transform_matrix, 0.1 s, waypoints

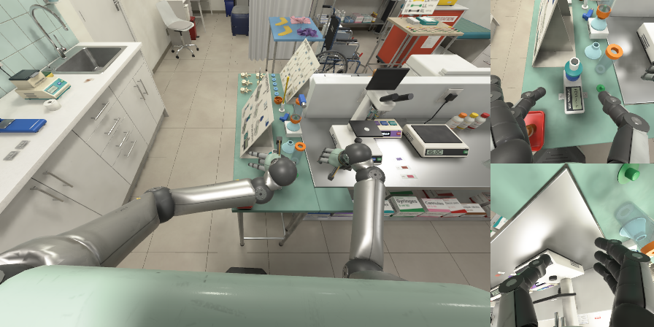R 619 -374 120, 51 -12 -85, 45 88 14, 70, tips 0 -44 145, 23 43 147, 0 43 147, -23 43 146. L 558 -102 196, 70 -6 -71, -8 -100 0, 84, tips 0 52 145, 23 -102 129, 0 -50 146, -23 -98 133. Base. Camera 128 1 760, 59 2 -81, 4 -100 0
right matrix: -0.732 0.451 0.511 0.619 0.457 0.881 -0.123 -0.374 -0.506 0.143 -0.851 0.120; gripper: 0.070; thumb: 0.000 -0.044 0.145; index: 0.023 0.043 0.147; middle: 0.000 0.043 0.147; ring: -0.023 0.043 0.146
left matrix: 0.710 -0.082 0.700 0.558 -0.057 -0.997 -0.059 -0.102 0.702 0.002 -0.712 0.196; gripper: 0.084; thumb: 0.000 0.052 0.145; index: 0.023 -0.102 0.129; middle: 0.000 -0.050 0.146; ring: -0.023 -0.098 0.133
base: 0.000 0.000 0.000

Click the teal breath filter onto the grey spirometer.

done
